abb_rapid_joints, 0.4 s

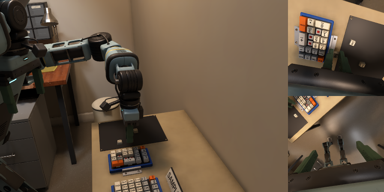R joints 151 32 -81 118 -56 99 -89, 351 -101 282, 0 0 -100, 0 -100 0, 110. L joints 128 23 -104 84 -77 80 -98, 553 101 48, -8 -4 -100, -40 92 -1, 16. Torso joints 348. Base. Camera 802 -652 546, -22 89 -40, 98 21 -6
T_ROB_R: MoveAbsJ [150.5,31.9,-80.9,118.2,-56.0,98.6,-88.9], vmax, fine, tool0;
T_ROB_R: g_MoveTo 110.0;
T_ROB_L: MoveAbsJ [128.2,22.9,-104.3,83.8,-76.8,79.6,-98.2], vmax, fine, tool0;
T_ROB_L: g_MoveTo 16.5;
Set_torso [348.1];
Set_base [0.0,0.0,0.0];

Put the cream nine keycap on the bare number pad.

T_ROB_R: MoveAbsJ [150.5,31.8,-80.9,118.3,-56.1,98.6,-88.9], vmax, fine, tool0;
T_ROB_L: MoveAbsJ [126.9,10.1,-103.4,70.0,-74.9,80.9,-99.6], vmax, fine, tool0;
T_ROB_L: g_MoveTo 12.7;
Set_base [-0.1,0.1,0.0];
